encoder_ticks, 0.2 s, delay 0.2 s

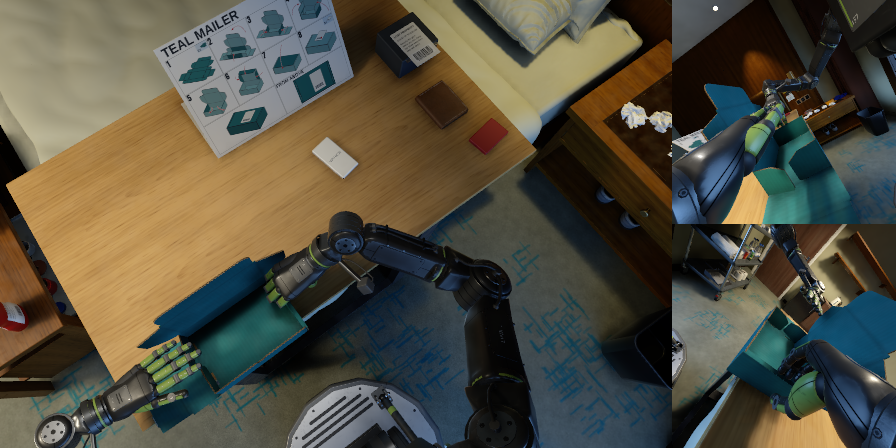R joints 47 39 -43 98 93 -73 -52, 461 -97 79, 7 19 -98, -1 98 19, 30, tips 15 24 124, 21 69 125, 4 69 124, -13 70 122, -27 72 109. L joints 47 54 -56 79 144 -75 -86, 438 189 82, -14 -61 -78, -4 79 -62, 29, tips 55 -104 75, 27 -143 97, 5 -154 102, -18 -145 98, -40 -123 85. Torso joints 360. Base. Camera 264 -67 1125, 25 -18 -95, -58 -81 1
2578,2488,1556,3158,3101,1216,1460,30,15,24,124,21,69,125,4,69,124,-13,70,122,-27,72,109,2588,2661,1410,2942,3687,1192,1075,29,55,-104,75,27,-143,97,5,-154,102,-18,-145,98,-40,-123,85,360,0,0,2048

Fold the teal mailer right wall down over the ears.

2575,2486,1550,3153,3094,1215,1459,31,15,24,124,20,70,126,3,70,127,-13,70,122,-27,72,109,2589,2660,1410,2941,3687,1191,1075,30,55,-104,75,27,-144,97,5,-153,102,-18,-145,98,-40,-123,85,360,0,0,2048
